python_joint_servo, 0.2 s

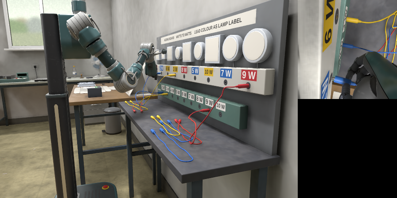R joints 34 -1 -41 103 29 -96 170, 515 174 988, 44 82 -37, -12 -35 -93, 2, tips 18 34 106, 19 57 107, 6 45 63, -10 43 56, -22 42 50. Torso joints 751. Base. Camera 124 -1269 1085, 22 96 -18, 97 -23 -3
arm.servo_j([0.587, -0.010, -0.717, 1.805, 0.511, -1.669, 2.968])
arm.gripper.move(0.002)
arm.move_thumb(0.018, 0.034, 0.106)
arm.move_index(0.019, 0.057, 0.107)
arm.move_middle(0.006, 0.045, 0.063)
arm.move_ring(-0.010, 0.043, 0.056)
arm.move_little(-0.022, 0.042, 0.050)
torso.move(0.751)
base.move(0.000, 0.000, 0.000)

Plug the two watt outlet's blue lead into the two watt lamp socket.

arm.servo_j([0.594, -0.005, -0.707, 1.799, 0.519, -1.669, 2.960])
arm.gripper.move(0.000)
arm.move_thumb(0.020, 0.044, 0.101)
arm.move_index(0.020, 0.049, 0.103)
arm.move_ring(-0.010, 0.042, 0.056)
